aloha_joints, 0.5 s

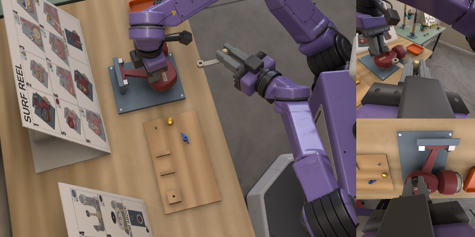R joints 137 37 61 80 83 122 155, 530 -224 89, 1 0 -100, 34 -94 0, 14. L joints 151 3 78 118 -124 -50 132, 351 -232 146, 63 -75 -17, -77 -64 0, 16. Torso joints 464. Base. Camera 491 477 1321, -1 -42 -91, -100 8 -3
[2.641, 0.060, 1.359, 2.057, -2.166, -0.879, 2.307, 0.18, 2.390, 0.640, 1.060, 1.394, 1.448, 2.125, 2.699, 0.14, 0.464, 0.000, 0.000, 0.000]

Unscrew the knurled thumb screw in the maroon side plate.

[2.641, 0.060, 1.358, 2.056, -2.167, -0.879, 2.307, 0.00, 2.403, 0.630, 1.034, 1.389, 1.477, 2.112, 1.683, 0.00, 0.464, 0.000, 0.000, 0.000]
